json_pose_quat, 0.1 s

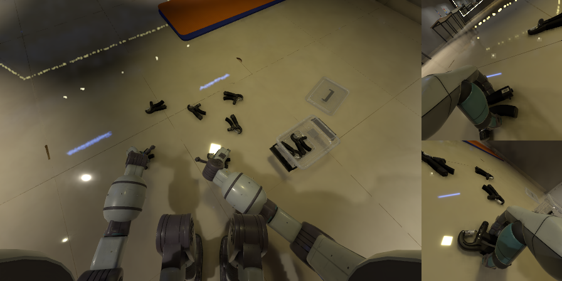R 541 -61 25, 0 0 -100, 80 -59 0, 57, tips 21 15 153, 30 90 155, 6 95 154. L 553 445 25, 0 0 -100, -52 -85 0, 57, tips 22 -13 153, 30 -90 155, 6 -90 155. Base. Head 0 69. Camera 322 0 917, 36 0 -93, 0 -100 0
{"right": {"position": [0.541, -0.061, 0.025], "rotation": [0.001, 0.893, 0.450, 0.002], "gripper": 0.057, "thumb": [0.021, 0.015, 0.153], "index": [0.030, 0.090, 0.155], "middle": [0.006, 0.095, 0.154]}, "left": {"position": [0.553, 0.445, 0.025], "rotation": [0.001, 0.963, -0.270, 0.000], "gripper": 0.057, "thumb": [0.022, -0.013, 0.153], "index": [0.030, -0.090, 0.155], "middle": [0.006, -0.090, 0.155]}, "base": [0.000, 0.000, 0.000], "head": [0.001, 1.199]}

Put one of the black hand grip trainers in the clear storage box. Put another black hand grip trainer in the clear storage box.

{"right": {"gripper": 0.042, "thumb": [0.021, 0.022, 0.153], "index": [0.030, 0.088, 0.155], "middle": [0.006, 0.093, 0.154]}, "left": {"gripper": 0.056, "index": [0.030, -0.085, 0.155], "middle": [0.006, -0.092, 0.154]}, "head": [0.004, 1.198]}
